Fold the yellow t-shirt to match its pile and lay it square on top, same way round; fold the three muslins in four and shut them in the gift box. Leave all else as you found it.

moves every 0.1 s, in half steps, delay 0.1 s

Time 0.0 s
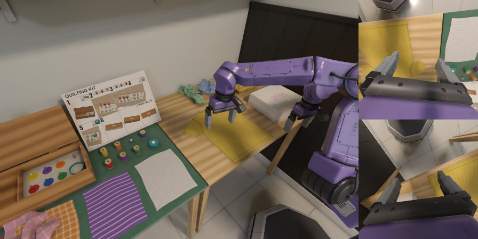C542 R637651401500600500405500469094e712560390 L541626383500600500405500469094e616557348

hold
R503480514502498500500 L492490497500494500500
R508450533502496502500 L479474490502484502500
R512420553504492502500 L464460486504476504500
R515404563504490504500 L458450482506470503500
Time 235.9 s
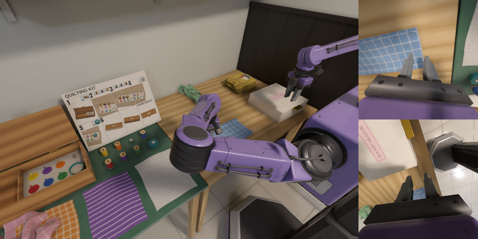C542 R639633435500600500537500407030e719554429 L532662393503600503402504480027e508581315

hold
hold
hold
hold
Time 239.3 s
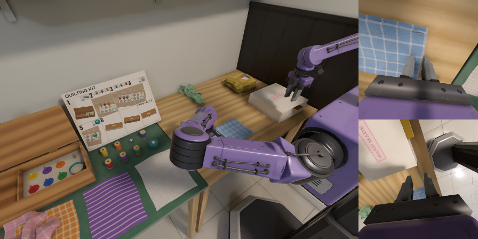C542 R639633435500600500537500407030e717549425 L531678394506600504416507445022e507586320

L511504507500500500494
hold
L504504502500500500497
hold
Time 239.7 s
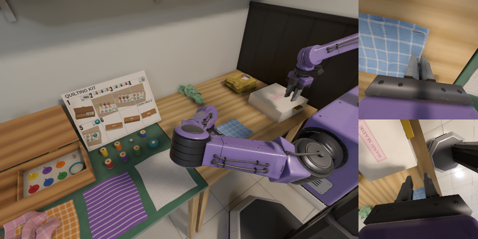C542 R639633435500600500537500407030e717549425 L532678395506600504417507445011e507586321

L500504500500500500497
hold
hold
hold
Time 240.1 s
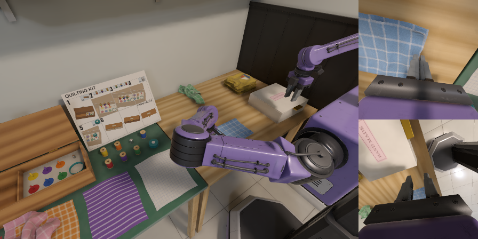C542 R639633435500600500537500407030e717549425 L532677395506600504417507445005e507586321

L502496500498500500497
L504486502498500502500
L506474503496500504500
L509466507
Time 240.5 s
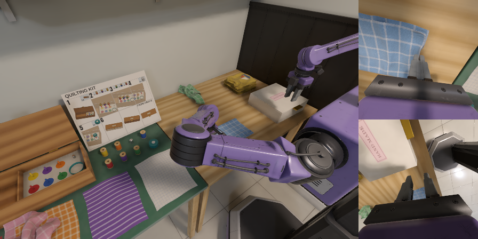C542 R639633435500600500537500407030e717549425 L533676396505600503417506445002e507585322

L507470505
L506480503498500502504
hold
hold
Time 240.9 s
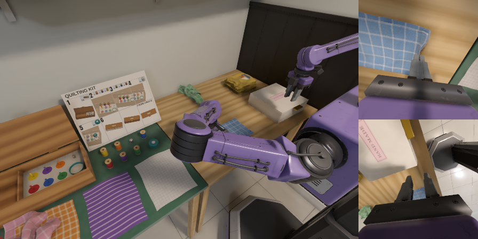C542 R639633435500600500537500407030e717549425 L534672396503600502416504445002e508582323

hold
hold
hold
L511476505498500502500
L519452512496500504500
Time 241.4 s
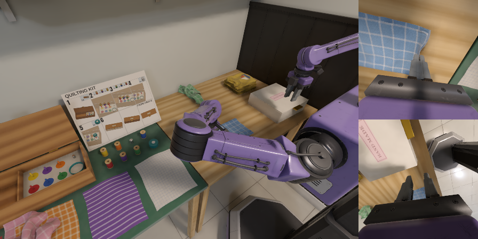C542 R639633435500600500537500407030e717549425 L534672396503600502416504445002e508582323

L530434521497500506500
L537432524495500507500e518458536
L543436530495500509500e521460544
L548442531495500509500
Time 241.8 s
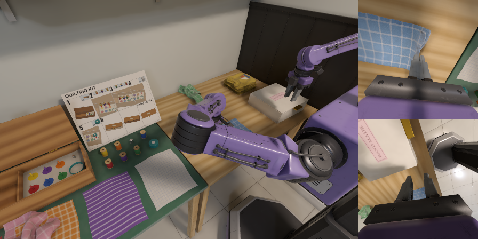C542 R639633435500600500537500407030e717549425 L538664399500600500416500445002e509577326

L552450535495500509500
L556458536495500509500
L560468538493500509500
L563476540493500509500e542470576
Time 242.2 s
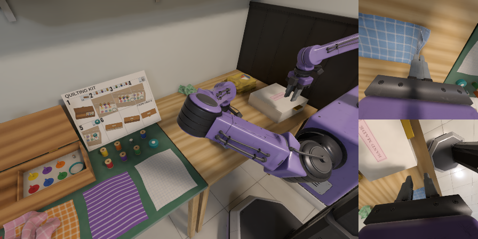C542 R639633435500600500537500407030e717549425 L545655404496600497417495445002e514570335

L565486541493500509500e545478580
L565496541495500509500e547486579
L565502541495502509500e553488579
L565508541495500509500e554492577
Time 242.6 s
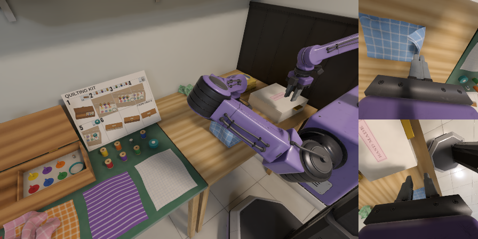C542 R639633435500600500537500407030e717549425 L555652410490599493417488445002e521566347

L563516542495500509500e558500576
L563526542495500509500e558508576
L558536538495500509500e560516574
L556542536495500509500e560522570
